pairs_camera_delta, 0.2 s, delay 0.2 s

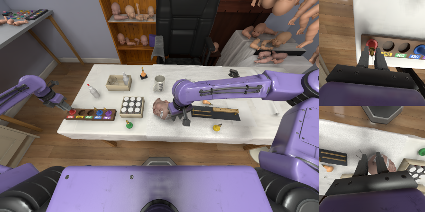R 89 58 555, -1 52 85, -95 26 -17, 26. L -579 13 663, 0 53 85, 99 9 -6, 20. Base. Head 0 58. Camera 651, 0 -53 -85

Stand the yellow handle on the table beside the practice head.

R: position x=+138 y=+7 z=+2 rotation rx=-0.4 ry=-19.2 rz=-31.7 | L: position x=+0 y=-3 z=-5 rotation rx=+0.1 ry=+0.1 rz=+0.1 | base forward=+0 left=+0 turn_left=+0.0 | head pan=-0.1 tilt=-0.1
